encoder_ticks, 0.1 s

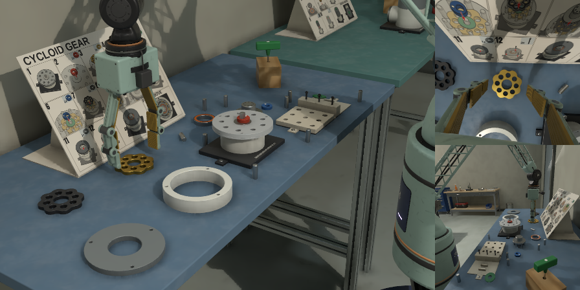R joints -9 38 104 0 38 38, 778 121 43, 0 0 -100, -49 -87 0, 114. Torso joints 31. Base. Camera 363 1304 653, 16 -88 -44, -99 -17 -2
1945,2478,3236,2052,2478,2486,114,31,0,0,2048

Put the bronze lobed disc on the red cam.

1945,2481,3235,2052,2476,2485,114,31,0,0,2048
